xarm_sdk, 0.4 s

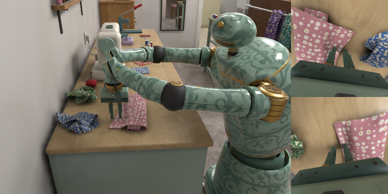R 686 -118 157, -1 0 -100, -100 2 1, 24. L 687 33 158, -1 0 -100, 100 -3 -1, 24. Base. Camera 622 902 686, -6 -89 -46, -100 7 0
right.set_servo_cartesian([686.2, -117.7, 157.0, 179.6, -0.1, -91.1])
right.set_gripper_position(184)
left.set_servo_cartesian([687.3, 32.7, 157.9, -179.7, -0.2, 88.4])
left.set_gripper_position(182)
base.move(0.0, 0.0, 0.0)

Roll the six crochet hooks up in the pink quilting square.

right.set_servo_cartesian([700.2, -118.7, 175.7, 185.5, 0.1, -91.1])
left.set_servo_cartesian([701.1, 32.3, 177.5, -185.8, -0.1, 88.4])
base.move(0.1, 0.0, 0.0)
